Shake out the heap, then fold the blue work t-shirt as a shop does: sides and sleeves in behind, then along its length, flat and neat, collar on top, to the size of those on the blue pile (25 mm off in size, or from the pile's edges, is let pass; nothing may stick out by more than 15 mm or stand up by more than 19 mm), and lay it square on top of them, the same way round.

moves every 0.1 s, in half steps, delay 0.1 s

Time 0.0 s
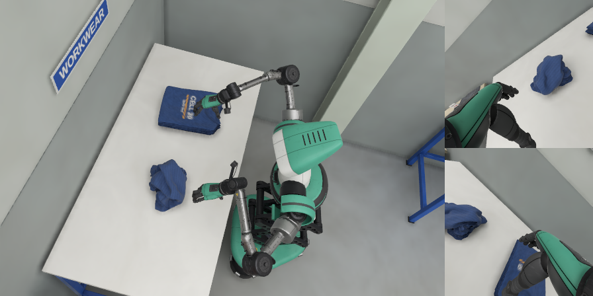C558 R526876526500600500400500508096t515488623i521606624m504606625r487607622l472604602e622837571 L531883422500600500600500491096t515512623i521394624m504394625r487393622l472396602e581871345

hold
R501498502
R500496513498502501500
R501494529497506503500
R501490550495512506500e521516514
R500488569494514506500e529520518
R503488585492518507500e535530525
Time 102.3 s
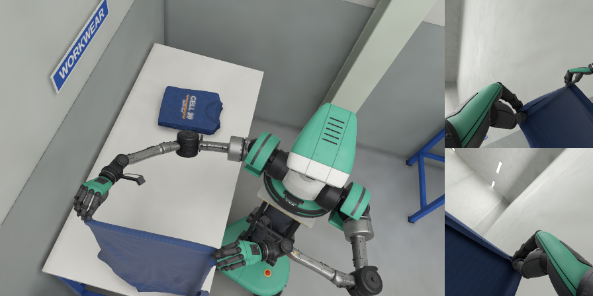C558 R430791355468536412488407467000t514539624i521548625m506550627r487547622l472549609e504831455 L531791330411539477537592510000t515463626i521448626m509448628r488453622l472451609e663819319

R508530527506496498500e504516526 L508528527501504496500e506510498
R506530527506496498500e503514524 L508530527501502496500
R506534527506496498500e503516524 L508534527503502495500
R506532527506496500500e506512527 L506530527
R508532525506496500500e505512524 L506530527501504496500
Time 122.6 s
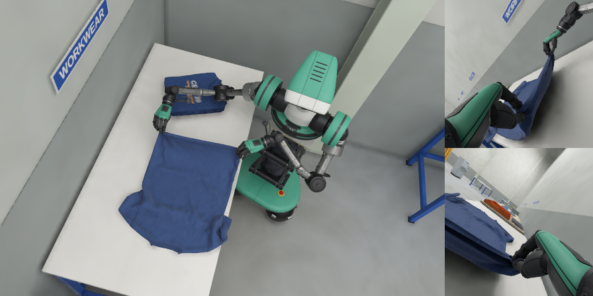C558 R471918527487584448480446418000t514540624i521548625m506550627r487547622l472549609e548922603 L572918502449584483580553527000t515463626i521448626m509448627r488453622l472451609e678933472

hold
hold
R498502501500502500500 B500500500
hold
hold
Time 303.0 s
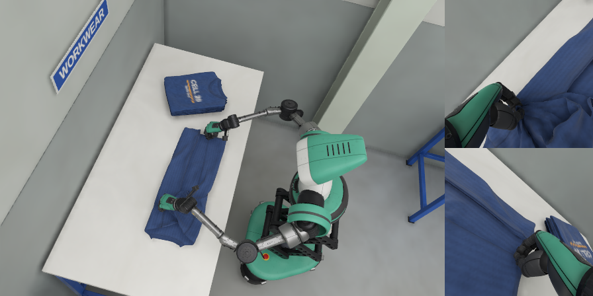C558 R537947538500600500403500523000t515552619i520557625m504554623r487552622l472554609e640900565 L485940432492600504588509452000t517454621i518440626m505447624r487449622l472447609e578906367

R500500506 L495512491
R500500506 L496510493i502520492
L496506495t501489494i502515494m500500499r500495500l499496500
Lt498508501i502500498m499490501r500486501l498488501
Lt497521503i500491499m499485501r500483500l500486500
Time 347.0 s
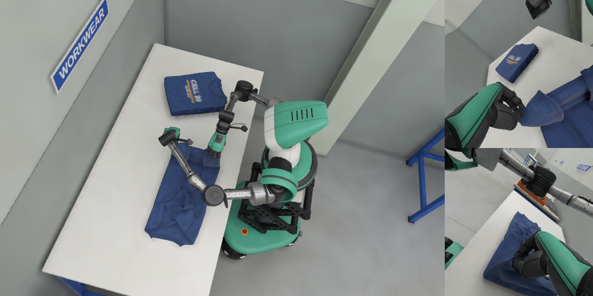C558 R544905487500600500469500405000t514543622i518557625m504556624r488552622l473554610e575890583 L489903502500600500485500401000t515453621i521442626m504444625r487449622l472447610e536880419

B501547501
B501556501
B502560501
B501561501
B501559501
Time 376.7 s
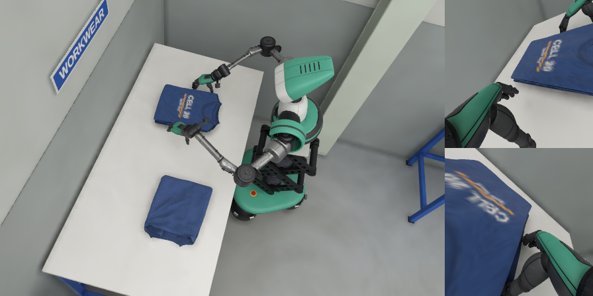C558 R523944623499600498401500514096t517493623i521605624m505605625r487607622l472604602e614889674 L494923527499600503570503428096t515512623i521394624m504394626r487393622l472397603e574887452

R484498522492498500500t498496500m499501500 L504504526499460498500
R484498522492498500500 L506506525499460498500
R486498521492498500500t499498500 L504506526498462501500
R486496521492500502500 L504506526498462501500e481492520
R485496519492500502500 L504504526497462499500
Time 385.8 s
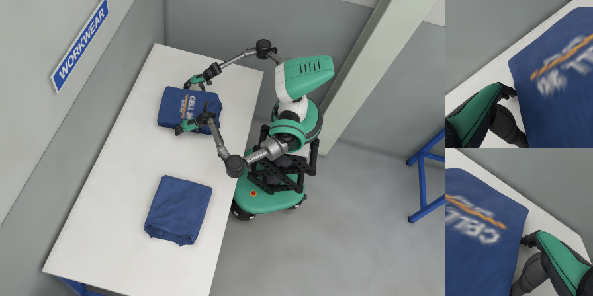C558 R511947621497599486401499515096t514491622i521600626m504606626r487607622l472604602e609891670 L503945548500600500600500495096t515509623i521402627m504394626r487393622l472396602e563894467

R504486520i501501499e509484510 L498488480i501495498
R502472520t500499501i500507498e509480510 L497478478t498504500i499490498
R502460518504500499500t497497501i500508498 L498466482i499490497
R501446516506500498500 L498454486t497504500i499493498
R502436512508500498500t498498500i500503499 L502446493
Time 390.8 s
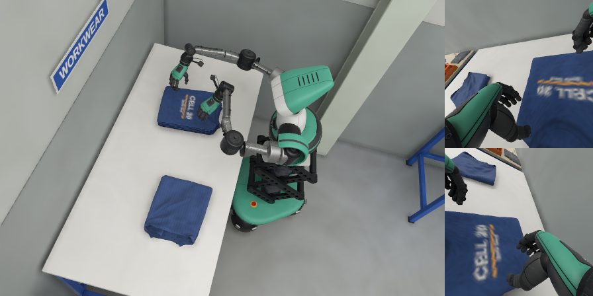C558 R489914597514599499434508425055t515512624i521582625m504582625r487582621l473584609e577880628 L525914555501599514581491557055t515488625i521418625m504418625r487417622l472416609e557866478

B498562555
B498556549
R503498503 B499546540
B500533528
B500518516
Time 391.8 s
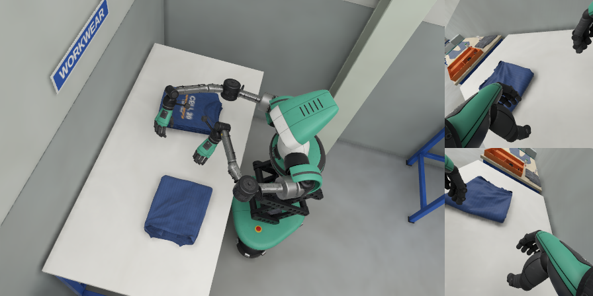C558 R477913521513599501453507412055t515512624i521582625m504582625r487582621l473584609e554880571 L522913490498599513566492575055t515488625i521418625m504418625r487417622l472416609e570866420

B531549557
B533552562
B533553564
B532552563
B530548558
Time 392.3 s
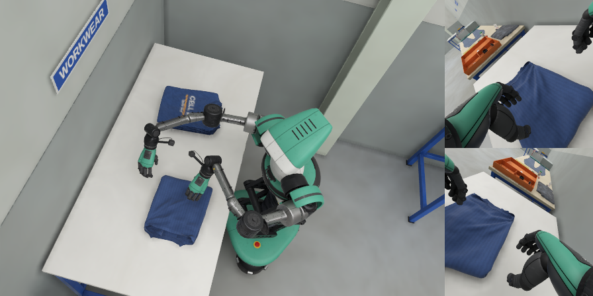C558 R464914459513599505471508405055t515512624i521582625m504582625r487582621l473584609e531880525 L514914437495599513550491586055t515488625i521418625m504418625r487417622l472416609e576866380

B526541550
B520532538
B514521525
B507509512
hold
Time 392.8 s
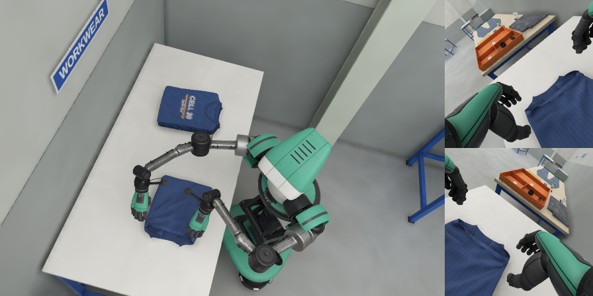C558 R464914409512599508487509401055t515512624i521582625m504582625r487582621l473584609e519880486 L517914396493599513536490593055t515488625i521418625m504418625r487417622l472416609e586866349

hold
hold
hold
hold
hold
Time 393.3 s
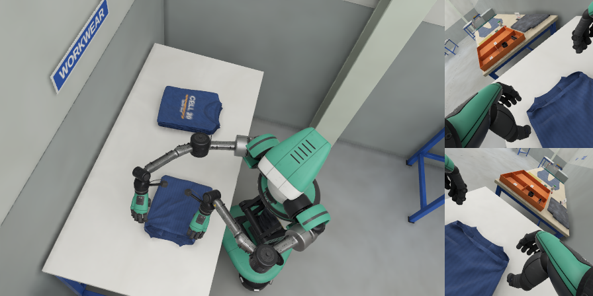C558 R464914409512599507487508401055t515512624i521582625m504582625r487582621l473584609e519880485 L517914395493599512535491593055t515488625i521418625m504418625r487417622l472416609e586866349

hold
R501518496503500501500t500499500i500501500m500501500r500502500l500502500 L497518497501500497500r500502500l500501500
R502536487 L493538490503500497500t500495500i500503500m500501500
R504550480505498503500m500501500r500501500 L491550484503500497500t500499500i500502500
R503548482505498503500t500499500 L490548482503500497500t500495499i500503500m500502500
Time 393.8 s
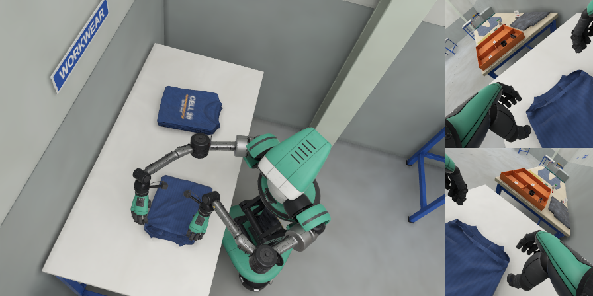C558 R464917408511599508487510401056t515511624i521583625m504583625r487584621l473586609e519881484 L516917395495599513535490593054t515487625i521419625m504418625r487419622l472417609e586868348

R503546484507500502500 L491548486503500497500t500501500i500499500m500501500
R502546485506500500500 L492548488503498497500i500499500
R503546482505500503500 L490548488503500497500i500499500
R502546485505500503500 L491546486503500495500e499518498
R503538491 L495538491503500497500e498512501
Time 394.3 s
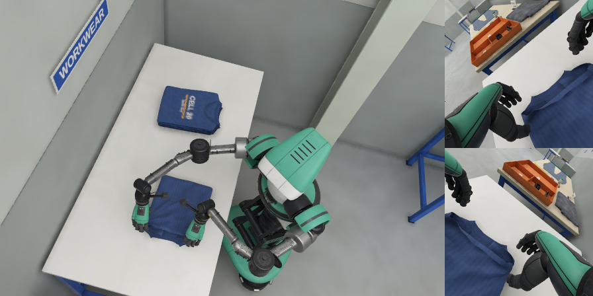C558 R464929404510599513488514402057t515510624i521583625m504583625r487584621l473586609e519885479 L514929391497599516534486593051t515486625i521420625m504420625r487419622l472417609e586875347

R501528496 L499526498
R500520500 L501522502
R501522502 L501522502
R500520500 L500522500
R500522500 L500520500
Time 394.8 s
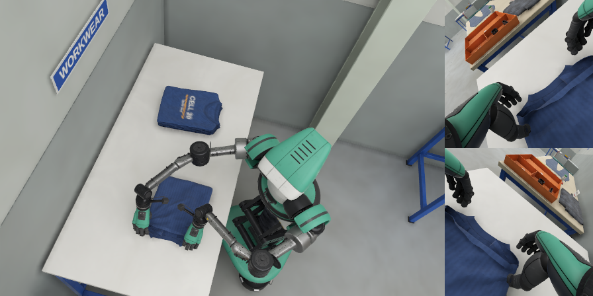C558 R465937402509599515488516402057t515510624i521583625m504583625r487584621l473586609e520888478 L513937390499599517534484593052t515486625i521420625m504420625r487419622l472417609e586878347

R502522499 L502522499
R502522499 L503522501
R500520500 L501522502
R500518500 L501520502
R500512500
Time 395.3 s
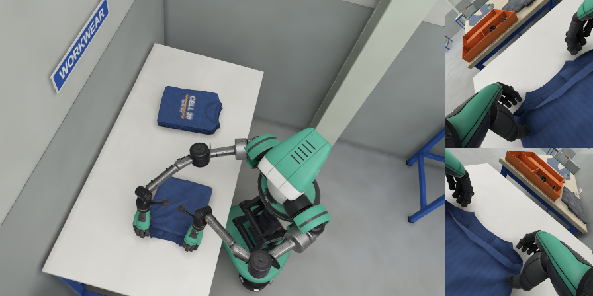C558 R465942402509599515488516402057t515510624i521583625m504583625r487584621l473586609e520891477 L513943390499599517534484593052t515486625i521420625m504420625r487419622l472417609e586881347

R500506500 L502504499
hold
hold
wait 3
R500502500498500501500 L500502500498500501500
R500504500496500501500 L500506500496500501500
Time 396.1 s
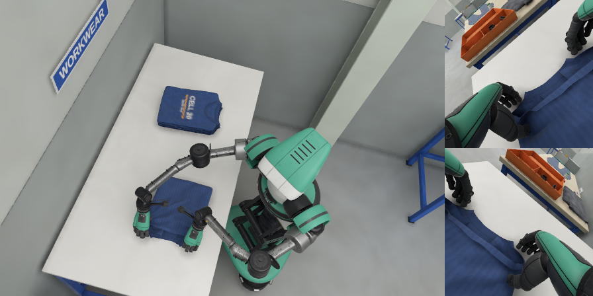C558 R464944402509599514488516402057t515510624i521583625m504583625r487584621l473586609e520892477 L513944390499599517534484593052t515486625i521420625m504420625r487419622l472417609e586882347

R500508500494500502500 L500508500494500502500
R500508500 L500508500494500502500
R502508499496500499500 L502508499
R500508500496500499500 L503510501496500501500
R500506500496500501500 Lt500500499
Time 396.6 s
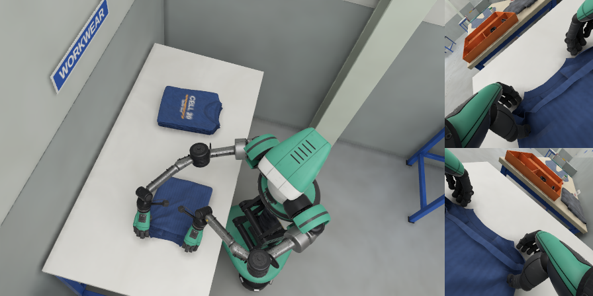C558 R464946402508599511488512401057t515510624i521583625m504583625r487584621l473586609e520893479 L513946390497599513534488593052t515487625i521420625m504420625r487419622l472417609e585882348

hold
Lm499499501
Lm499498501
Rt501500500 Lt499499500
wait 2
R499500496 Lt500499501
Rt500501500 Lm500498502
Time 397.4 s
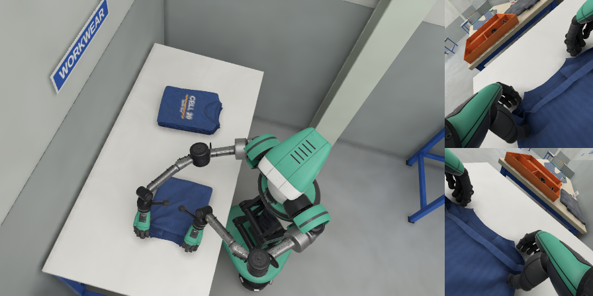C558 R464947402508599509488510401058t515510624i521583625m504583625r487584621l473586609e520894480 L513946390497599512535490593052t515487624i521420625m504420625r487419622l472417609e585882349

L502508499
Lt500499500
Lm500497502
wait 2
R499504498 Lm499496501
R499506498e498494501 L500508500
R500508500 L502506499
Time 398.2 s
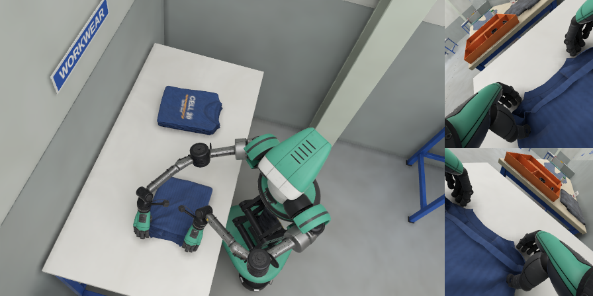C558 R464947402508599509488510401058t515510624i521583625m504583625r487584621l473586609e520894479 L513946389497599512534490593052t515487625i521420625m504421625r487419622l472417609e585882349

R498506501 L502506499m499496501
hold
Lt500499500m500496501
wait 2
R501504502t500503500i500499500r500495500l500495500 L501506502t500497500i500501500m500499501r500505500l500505500
R501504504t500510499i500495500m500498500r500494500l500493500 L501506504t500491499i500504500m500502500r500506500l500506500
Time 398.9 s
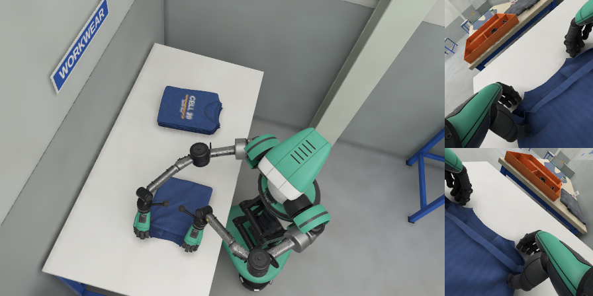C558 R464948402508599509488510401058t515510624i521583625m504583625r487584621l473586609e520893479 L513946390497599512534490593052t515487625i521420625m504420625r487419622l472417609e585882349

R500506506t501520498i500490500m500495500 L504506505t501482497i500509499m500505499
R500506506t501522497i500489499m500493499r500496500l500497500 L504506507t501480496i500511499m500507499r500503500l500503500e499496503
R502506506t502528493i500484497m500489498r500495500l500496500 L502506506t502474493i499515497m500510498r500504500l500504500
R502506506t502525492i499484496m500489498r500493500l500493500 L501504504t502477493i499514497m500510499r500505500l500505500
R502506506t501517495i499488498m500491499r500492500l500492500 L501504504t501485496m500508499r500506500l500506500
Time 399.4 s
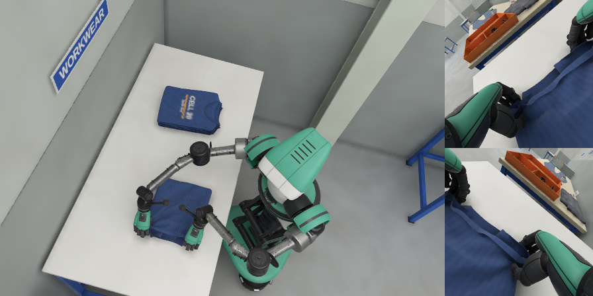C558 R465948403508599509488510401020t517535620i521567624m504573624r487575622l473577609e520893481 L514946391497599512534490593016t517462620i521434624m504429624r488427622l472425609e584881349

R500504508t500505500i500494500m500494500r500492500l500492500 L502502506t500496500i500506499m500505500r500507500l501507500
R500502508t499499502i500496500m500496501r500493500l500493500 L502502506t499501501i500504500r500506500l501506500
R500504508t499497502m500496501r500494500l500494500 L502502506t499504502i500503500m500502500r500505499l500505500
R502506508t499495502i500498500r500495500l500496500 L502504506t499505502i500502500r500504499l500504500
R502506508t499497502i500497500l500497500 L502504508t499503502i500503500m500502501
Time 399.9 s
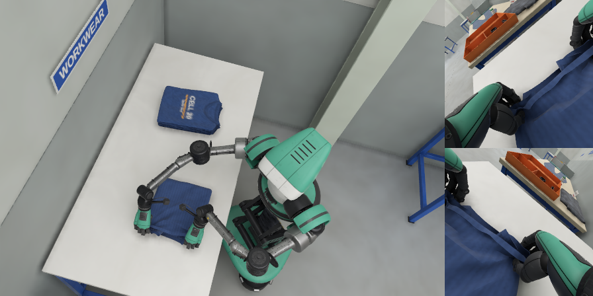C558 R465948404508599509488510401009t517540620i521563624m504566625r487564622l472565609e520894483 L514946392497599512534490593010t516460620i520436624m504434624r488436622l472434609e584882350

R500506508t499499501i500497500m500497499r500498500l500498500 L504504507t500497500i500505499m500503500
R500506508r500498500l500498500 Li500506499m500503500r500501500l500501500
Rt499497502r500498500l500498500 L501506504t500498500i500505499m500503499r500502500l500502500
Rt499495502i500499500m500498500 Lt499502501i500503500m500502500
Rt499494502i500500501 Lt499504502i500502500r500502500
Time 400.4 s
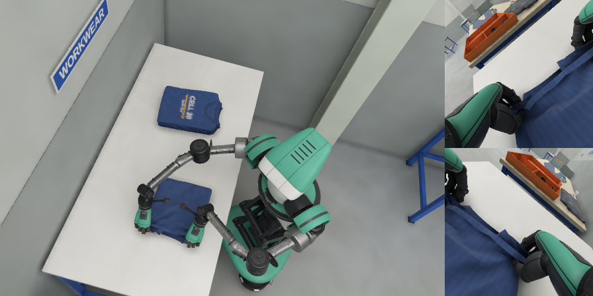C558 R465948406508599509488510401009t517539621i521562624m504565625r487560622l472562609e520894485 L514946393497599512534490593008t517460621i521437625m504436624r487439621l472437609e584882350

Rt499494502r500499500l500499500 Lt499506502i500501500l500501500
Rt499494502 Lt499506502m500501500r500502500l500501500
Rt499494502r500499500l500499500 Lt499506502
R499508503r500499500l500499500 Lt499506502l500501500
Rr500499500 Li501500500
Lt499506502
L501506502
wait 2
Rt499495502
R499508504t499501500i500497499m500498500 Lt499498500i499503499m500502500
Rt500511496i500491497m500495499l500499500 L501506504t500488496i499509497m500504498
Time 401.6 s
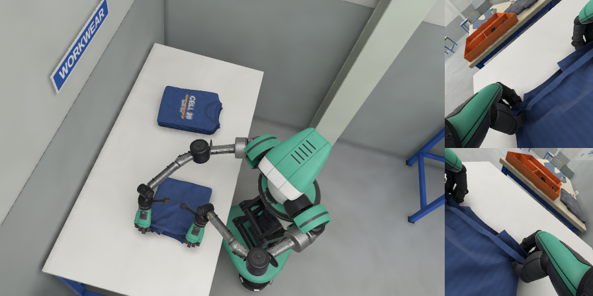C558 R465948406508599509487510401011t516536623i521562625m504563625r487558622l472560609e520894484 L514946393497599512534490593013t516464623i522437625m504437625r487442621l472440609e584882350

R500508506t502521491i500486495m501492497r500499500 Lt502478491i499514495m500507497
R500506506t502523490i499485494m501492497 L499504504t502477489i499514495m501508497r500501500l500501500
L499504503
Rm500493498r500499500l500499500 Lt502480491
Rt502521490i500485494m500492497r500498500 Li500514495m500506498r500501500l500501500
Ri500484494l500498500 Lt502480491
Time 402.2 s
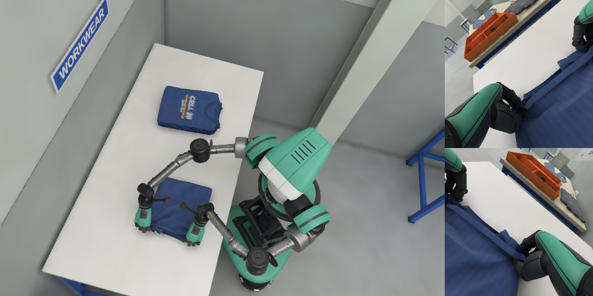C558 R465948406508599509488510401004t516541622i521560625m504560625r487556622l472558609e520894486 L515946394497599512534490593004t517458621i520440624m505440624r487443621l472441609e584882350

Li500515495m500507498r500501500l500501500
Rm500492497 Lt502480490r500501500l500501500
Rr500499500 Lt502479490m500508498
Rt502522490 Li499515494r500502500l500501500
hold
Ri499483494m501492497 Lt502478490i499516495l500501500
Rm501491497r500499500l500499500 Lm501508497
R501504502 L501504502i499516494r500501500l500501500
R501494504498500501500t502523489 L501494504498500501500t502477489i499517494m500509497r500502500l500502500
R500484506i498482493m500491496r500499500l501499500 L500482506496500501500
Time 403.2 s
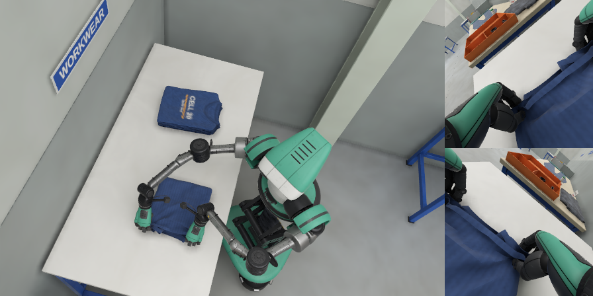C558 R465948407508599509488510401003t517541622i522560625m504559625r487554622l472556609e520894486 L515946394497599512534490593003t517459622i520441625m504441625r487445621l472443609e584882350

R500474506496500499500 L500474508496500501500t502476489
R502468506494500500500r500499500 L503470510496498501500i500517493m501509496r500501500l501501500
R504466505494500500500 L502470508494498502500t502475488i500517493r500501500
R502468506 L502468508494500502500i499518493r500502500l500501500
R501468504496500499500 L502470506496500501500
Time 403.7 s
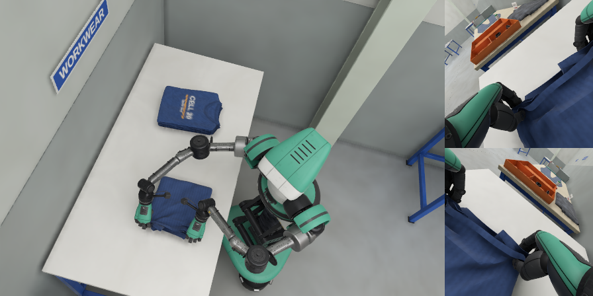C558 R465941408508600505487506401003t517541622i522560625m504559625r487554622l473555609e520893490 L515939395495600508534494594002t517458623i522441626m504442625r487447622l473445609e583879352

R502472506496500501500r500499500 L502472506496500501500r500501500
R501482504496500501500 L501482504e496484508
hold
hold
hold
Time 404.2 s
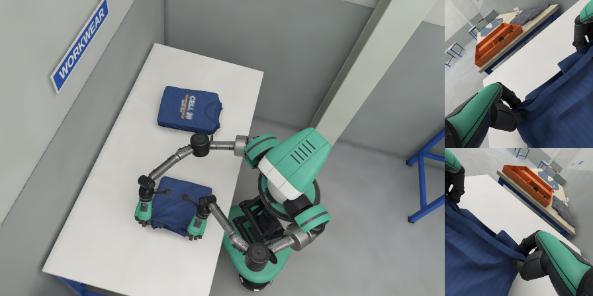C558 R465936409507600502487503401003t517541622i522560626m504559625r487553622l473555609e520891492 L515935396495600506534497594002t516458623i519442626m504442625r487448622l472446609e582876353

hold
Rm501491496 L500498500
hold
L499498498
L499498498
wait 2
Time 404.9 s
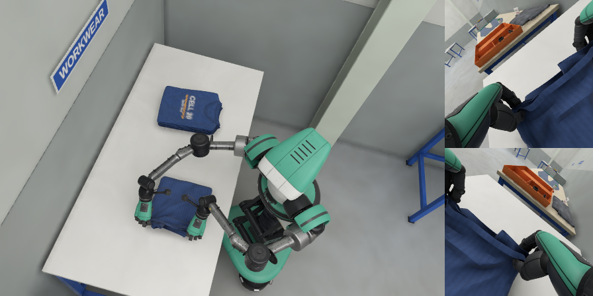C558 R465936408507600502487503401003t517541622i522560626m504559625r487553622l473555609e520891492 L515935396495600506534496594002t516458623i519442626m504442625r487448622l472446609e582876353

hold
R502482508496502501500 L502482506496500501500
R502464514492502500500 L504466511492500502500
R504452520490502501500 L505454517490502503500
R506454519490502501500 L507456517490502503500
R503456518490502501500 L505456515490502503500
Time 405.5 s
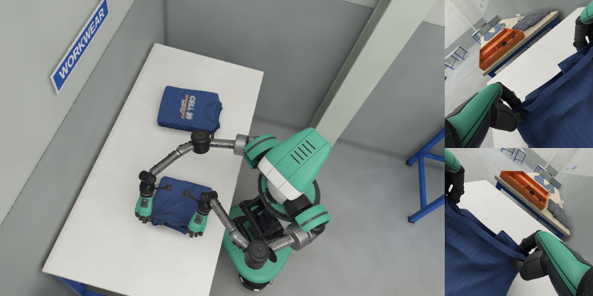C558 R466930411506600497486498401003t517542622i522560626m504559625r487553622l473555609e520890496 L516928398493600501534501594002t516458623i519441626m504442625r487448622l472446609e581873355

R503456516490502501500e503486530 L504456513490500503500e496460520
R503456518492502500500 L504456513490500503500e498446526
R503454518490504501500 L505456515491500505500e503440524
R503456518490502501500 L505456517490502503500e503444529
R503456518490502501500l500499500 L505454515490502503500e503454524
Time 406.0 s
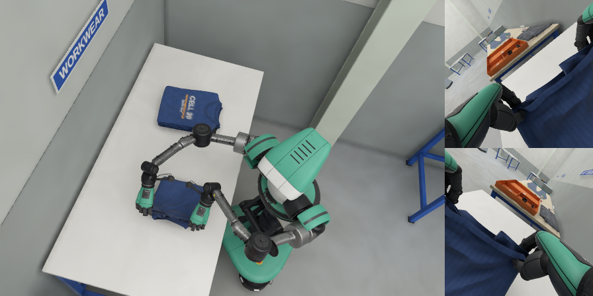C558 R466919415505599488484489402002t517542622i522560626m504559625r487553622l473555609e521888504 L517917402489599493534510593002t516458623i519441626m504442625r487448622l472446609e581863360

R505458517490502501500t502523489 L504458513490502503500e506456525
R503456516490502501500 L504456511490500503500m500510496e508456525
R504474511 L505474509494500502500e506468519
hold
Lt503475488l500501500
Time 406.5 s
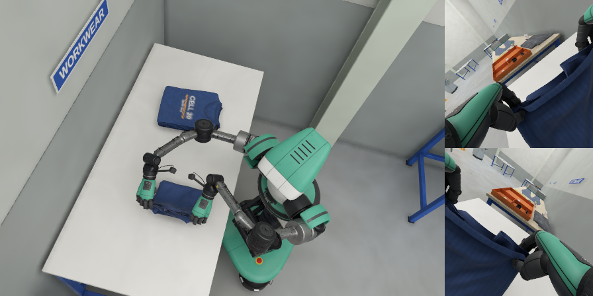C558 R467910418504598481483482403002t517542622i522560626m504559625r487553622l473554609e523886510 L518908404487598486535517592002t516458623i519441626m503442626r487448622l472446609e582852366

hold
hold
Lr500501500
Li501519492
hold
Lt502474487
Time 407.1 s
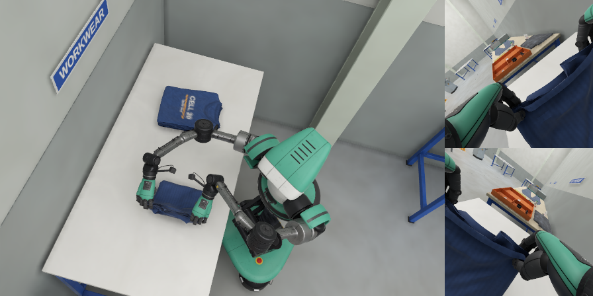C558 R467910418504598482483483403002t517542622i522560626m504559625r487553622l473554609e523886510 L518908404487598486535517592001t516458623i520441626m503442626r487449622l472447609e582851366

hold
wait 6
R501480502496504501500 L499480498496502501500
R501460502492506502500 L499460496492504502500
R503446503490506503500 L500446494491504505500e517462507
R503448503490506501500 L500448494491504505500e521454512
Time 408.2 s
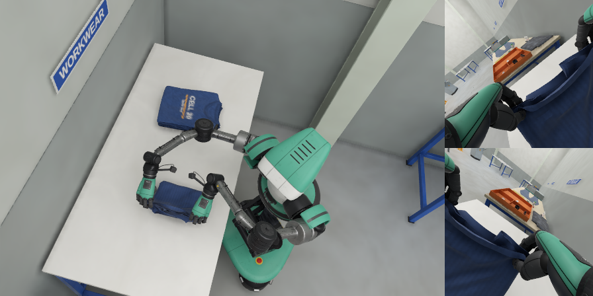C558 R467907418503598479481480404002t517542622i522560626m504559625r487553622l473554609e523885511 L517905404486598484536520591001t518458623i523442626m503442626r487449622l472447609e583850366

R503450503490506501500 L500450494491504505500e521458512
R501450504490506501500 L498450494490506503500e517470507
R501450502490506503500i498481493 L498452492490506503500e516474503
R502448499490506503500 L496450489491504505500
R503452497490506503500 L498452486491506505500
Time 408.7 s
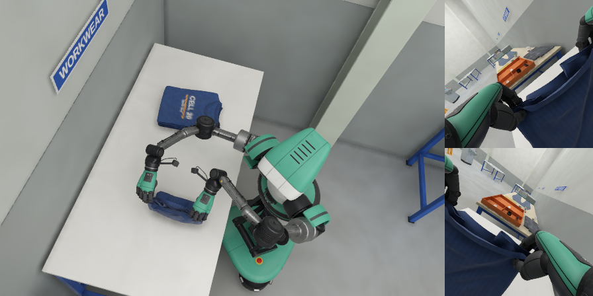C558 R467894419500596471477472407002t517542622i521560626m504559625r487553622l473554609e524883514 L517892402482596477539528588001t518458623i523441626m503442626r487449622l472447609e588841368

R503454497492508502500 L498452482491508505500
R503454495492510502500t503523489m500490496 L495454478493510504500
R502454493492512502500 L494456475493510504500
R501454491492512502500r500499499 L494454475493510504500
R502454493492510502500t503524489i500480492 L494454475493508504500
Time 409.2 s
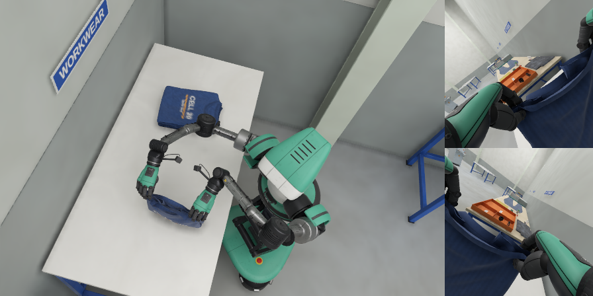C558 R468883417496593464470465411002t516542622i520560626m504559625r487553622l473554609e524880515 L515881397477593472543535583001t518458623i523441626m503442626r487449622l472447609e592836365

R504454492492510502500l500499500 L494454475494508506500
R502456493492510502500r500499500 L494456475494510506500e525482486
R501454491492512502500m501490496 L494456475493510504500
R503458489492512502500t502524488 L493458471493510504500
R506462486492514502500r500499500 L493462464493512504500
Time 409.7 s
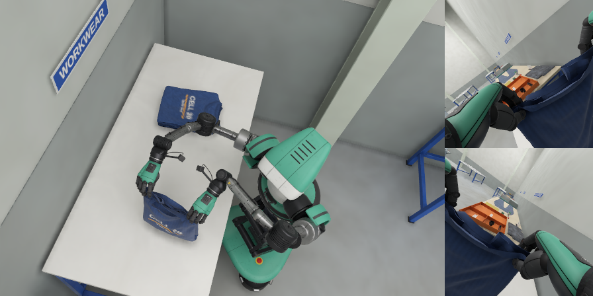C558 R467871415490591459463458417002t517542622i524560626m503559626r487552622l473553609e524878514 L514870391471591469548542577001t518458623i523441626m503442626r487449622l472447609e598832361

R507466481493514504500i496480492m501489495 L491466459494514506500
R508470479495516504500e499482496 L490470455495516506500
R507470477495518504500e501480497 L490472453495516506500
R508472479495518504500 L490474453495516506500e528512456
R508470479495518504500r500499500 L490470453495516506500
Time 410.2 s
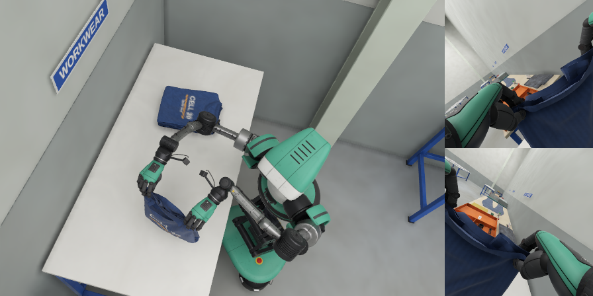C558 R468863410482588456454453425002t516542622i522560626m504558626r487552622l473553609e524874514 L511862380464588469556547569001t518458623i523441626m503442626r487449622l472447609e605832353

R508476479495518504500 L490476453495518504500
R507470477495518504500 L489470451495518506500
R509472476495518504500 L490474453495516506500
R509474476495518504500 L490474453495516506500
R509480476497516503500 L490480455497516505500
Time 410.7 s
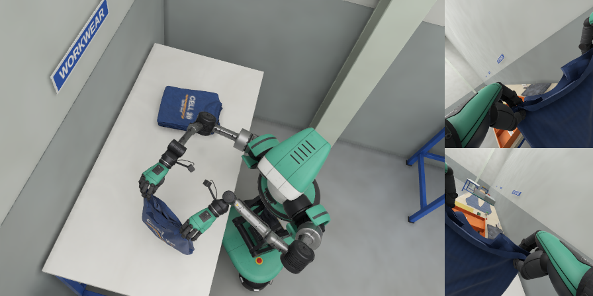C558 R470856405473585456445448435002t515542622i522560626m504559626r487551622l473553609e523871510 L507855369456585471563552558001t518458623i523441626m503442626r487449622l472447609e612835343

R509484476497516503500 L490484455499514504500
R511488476499516503500 L491488457499514503500
R513488473499514503500l500499500 L491488457499514503500
R513488473499514503500e497482476 L491488459497516503500e526512477
R513490473497516503500e499480477 L491490459499514504500
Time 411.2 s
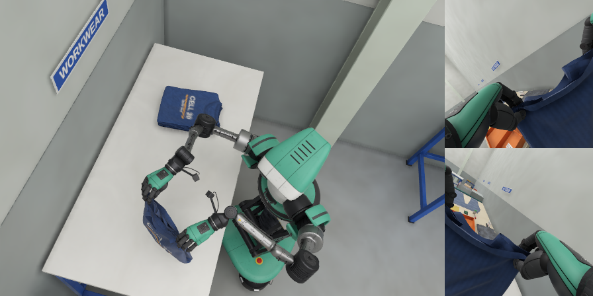C558 R472852398465584458438446444001t515542622i522559626m504559626r487551622l473553609e522868505 L504851358451584476569554548001t518458623i523441626m503442626r487449622l472447609e617840336

R513488475497516503500e498482473 L491488459499514504500
R513490475499516503500 L493490456499514503500
R513492473499514503500t504524488 L491490457497516503500
R511488476499514503500 L491488459499514504500m502510495
R508492485498510501500 L496494474
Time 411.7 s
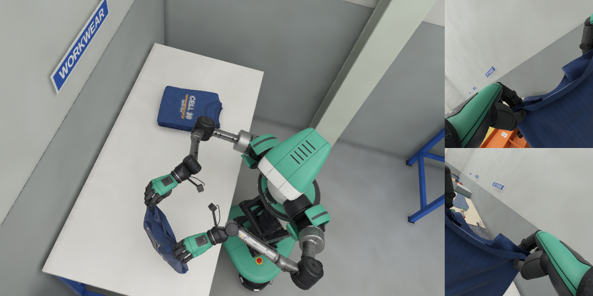C558 R475850392458582461432443453001t514543622i522559626m504559626r487551622l473552609e522864498 L502848347446582481573557538001t518458623i523441626m503442626r487449622l472447609e622844331

L499496490
L501496502498500501500i497519492
hold
hold
hold
